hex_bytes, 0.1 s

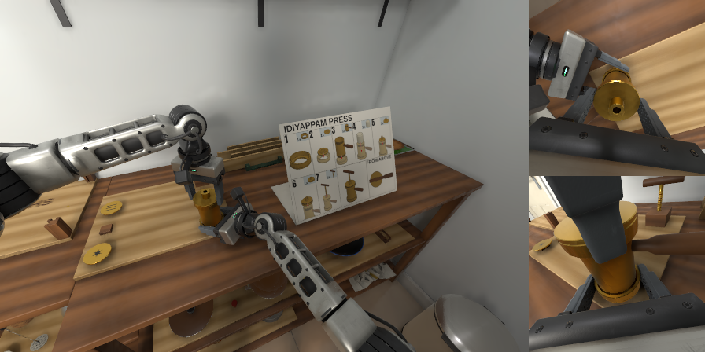R -152 453 382, -80 41 44, 49 0 87, 69. L -156 363 383, 0 100 1, -97 -1 24, 71. Base. Camera 480, 0 61 80, 100 0 0

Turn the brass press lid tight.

800800800800800800767800800800800800800445800800800
